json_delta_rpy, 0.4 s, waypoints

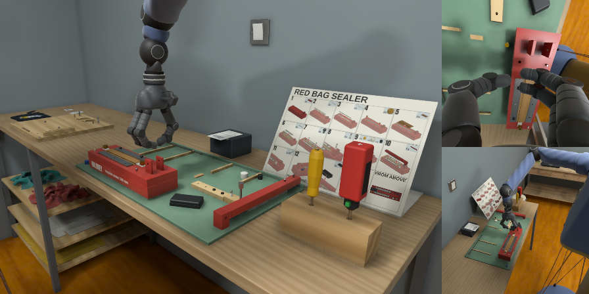R 622 -55 119, -5 -1 -100, -97 -25 6, 14, tips 0 -19 158, 15 17 160, -15 18 160. Camera 261 -917 406, 54 79 -30, 82 -57 0

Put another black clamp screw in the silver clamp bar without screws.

{"arm": {"position": {"x": 67.9, "y": -132.9, "z": -7.3}, "rotation": {"roll": 1.2, "pitch": -3.9, "yaw": 6.9}, "thumb": {"thumb_x": 0.0, "thumb_y": 0.1, "thumb_z": 0.0}, "index": {"index_x": 0.0, "index_y": -0.2, "index_z": 0.1}, "middle": {"middle_x": 0.0, "middle_y": 0.2, "middle_z": 0.4}}}
